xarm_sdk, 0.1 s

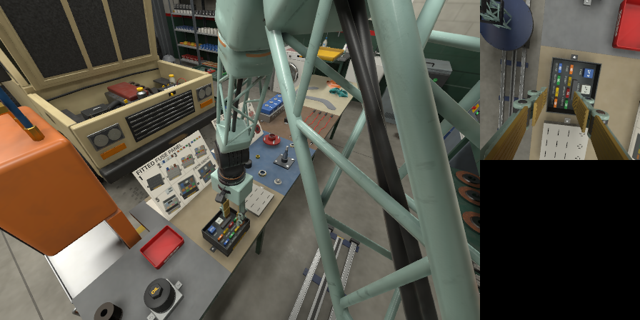R 372 535 189, 0 1 -100, 0 100 1, 57. Camera 47 259 872, 60 44 -67, 59 -80 0
arm.set_servo_cartesian([371.8, 535.2, 188.6, 179.2, 0.2, 179.9])
arm.set_gripper_position(275)

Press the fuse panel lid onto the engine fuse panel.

arm.set_servo_cartesian([371.4, 527.3, 195.6, 179.9, 0.1, 179.9])
arm.set_gripper_position(468)
